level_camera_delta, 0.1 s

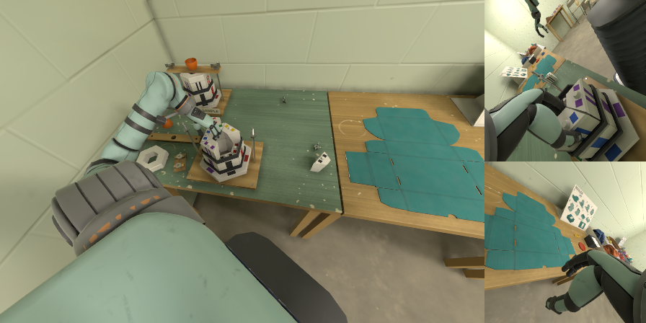R 476 371 65, 0 100 0, 88 0 47, 50, tips 13 8 105, 18 71 105, 4 71 106. L -156 416 394, -4 100 3, -97 -4 23, 29, tips 13 -15 105, 17 -57 105, 3 -57 106. Base. Head 42 50. Camera 562, -8 82 56, 100 9 0

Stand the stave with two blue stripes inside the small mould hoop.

R500500500500500500501t500500500i500500500m500500500 L500501500500500500485t500493499i500504499m500503499 B500500500
